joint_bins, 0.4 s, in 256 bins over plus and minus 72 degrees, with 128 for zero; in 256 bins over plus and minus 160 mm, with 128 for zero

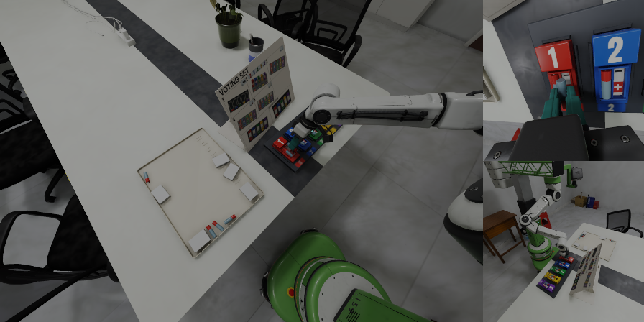R joints 101 74 -125 119 71 -64 22, 596 -238 73, 0 24 -97, 1 -97 -24, 12. Torso joints 510. Base. Head -42 65. Camera 487 154 658, 31 -28 -91, -67 -74 0

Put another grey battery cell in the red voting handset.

127 125 126 124 126 130 126 1 128 128 128 128 128 128
